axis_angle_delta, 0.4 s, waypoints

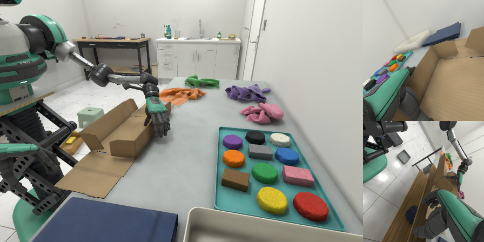R 406 -320 843, 34 -7 -94, 12 99 -3, 62, tips 15 9 124, 21 86 125, 4 85 125, -12 86 122, -26 82 111. L 627 0 838, -3 -26 -96, -63 75 -19, 96, tips 19 28 114, 21 -118 117, 4 -120 117, -12 -121 113, -28 -116 93. Base. Camera 879 -609 1228, -18 86 -47, 98 21 0

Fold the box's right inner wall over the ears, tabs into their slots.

right position: 1.5 -1.0 -4.2; rotation: -0.31 -0.90 0.31 15.5; gripper: 6.2; thumb: 0.0 -0.1 0.0; index: 0.0 -0.1 0.0; middle: 0.0 0.0 0.0; ring: 0.0 0.0 0.0; little: -0.1 0.5 -0.2
left position: -0.2 -0.2 -1.0; rotation: -0.39 -0.39 -0.83 3.8; thumb: -1.2 -0.5 0.2; index: 0.0 0.1 0.0; middle: 0.0 0.0 0.0; ring: 0.0 0.0 0.0; little: 0.0 -0.2 -0.1
base: 0.0 0.0 0.0
